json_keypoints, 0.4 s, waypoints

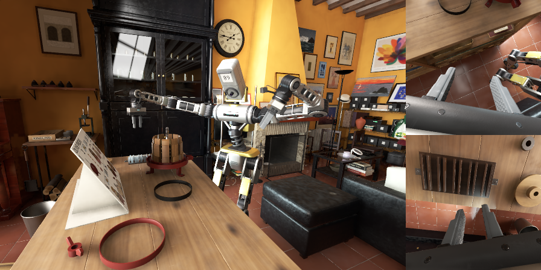R 531 -459 231, 0 0 -100, 99 -17 0, 30. L 403 334 306, 20 -43 -88, -91 -42 0, 62. Base. Camera 1237 638 425, -77 -60 -20, -62 79 2
{"right": {"points": [530.8, -459.4, 351.5, 506.1, -454.7, 231.5, 555.2, -463.2, 231.4]}, "left": {"points": [380.0, 385.1, 411.6, 366.4, 316.4, 305.9, 440.5, 351.1, 305.5]}, "base": [0.0, 0.0, 0.000]}

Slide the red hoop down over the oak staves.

{"right": {"points": [530.0, -459.7, 351.4, 505.7, -455.5, 231.4, 554.8, -463.9, 231.5]}, "left": {"points": [379.4, 384.7, 411.8, 365.9, 316.1, 306.1, 439.9, 350.7, 305.8]}, "base": [-78.3, -6.5, 0.181]}
